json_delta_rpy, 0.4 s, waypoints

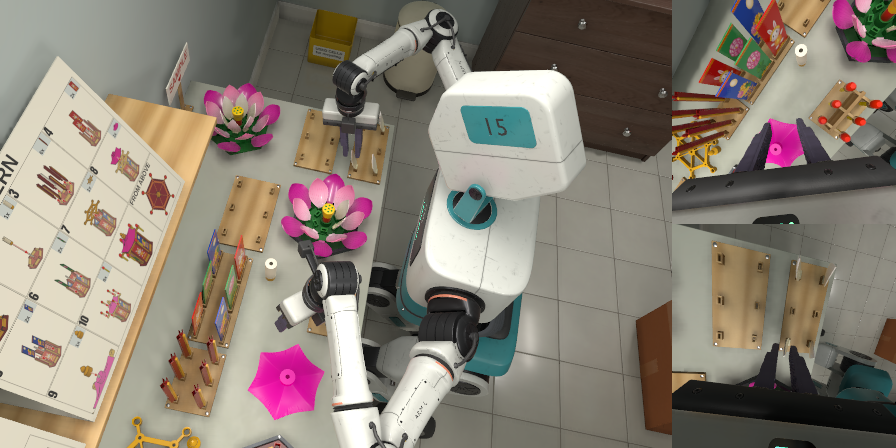R 341 -241 84, -16 -1 -99, -98 -9 16, 20. L 346 260 148, 24 0 -97, -63 -76 -16, 46. Base. Camera 286 651 1265, 3 -49 -87, -96 -27 12

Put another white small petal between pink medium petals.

{"right": {"position": {"x": 0.7, "y": 0.5, "z": 6.0}, "rotation": {"roll": 0.1, "pitch": -0.2, "yaw": -0.1}, "grip": 0.00}, "left": {"position": {"x": 0.0, "y": -0.1, "z": -0.4}, "rotation": {"roll": -0.3, "pitch": 0.0, "yaw": -0.2}}, "base": {"forward": -0.4, "left": 0.0, "turn_left": 0.0}}
